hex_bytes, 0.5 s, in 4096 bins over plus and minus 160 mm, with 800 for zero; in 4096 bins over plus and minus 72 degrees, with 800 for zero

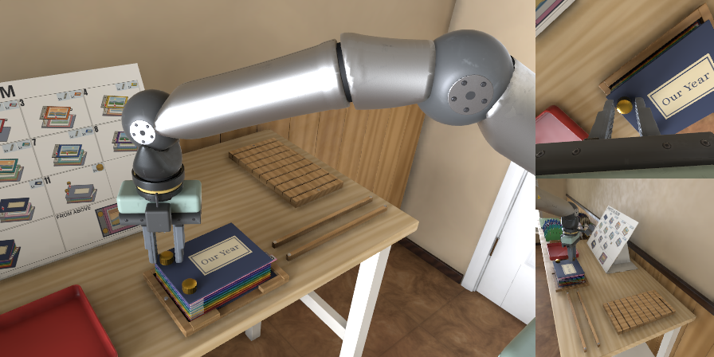R -130 467 509, 0 100 0, 100 0 9, 28. Camera 536, 3 53 84, 100 -6 0

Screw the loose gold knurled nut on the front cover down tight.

8008028088007FA223BF0
